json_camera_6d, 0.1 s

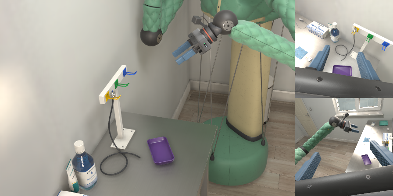R 120 -609 1704, 18 77 -62, -98 14 -11, 110. L 112 -150 1445, -79 57 20, -12 -47 87, 60. Camera 1179, -7 -82 -57
{"right": {"position": [0.120, -0.609, 1.704], "rotation": [0.002, -0.626, -0.780, -0.984, 0.137, -0.113], "gripper": 0.110}, "left": {"position": [0.112, -0.150, 1.445], "rotation": [-0.598, -0.669, -0.441, -0.118, -0.471, 0.874], "gripper": 0.060}}

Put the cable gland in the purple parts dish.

{"right": {"position": [0.121, -0.610, 1.705], "rotation": [0.003, -0.627, -0.779, -0.984, 0.136, -0.114], "gripper": 0.110}, "left": {"position": [0.080, -0.140, 1.453], "rotation": [-0.663, -0.639, -0.390, -0.049, -0.483, 0.874], "gripper": 0.060}}
